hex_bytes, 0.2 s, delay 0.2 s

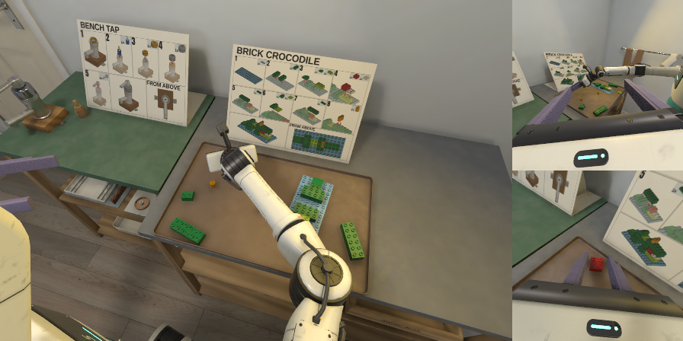R -100 651 569, -21 65 73, 96 0 27, 46. L -424 427 301, 96 7 26, 27 -29 -92, 128. Base. Camera 692, -1 80 60, 100 1 0

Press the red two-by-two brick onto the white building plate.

7F38027FF800800800A4A800800800800800800000800800800
